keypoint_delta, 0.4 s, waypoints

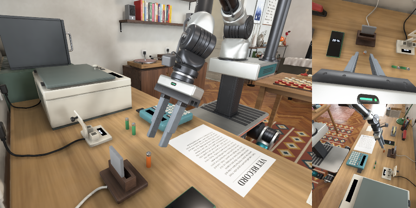R 10 264 390, -36 90 -26, -62 -2 79, 43. Camera 358, 1 39 92, 100 -2 0

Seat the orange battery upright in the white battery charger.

R495507504509498492502501486
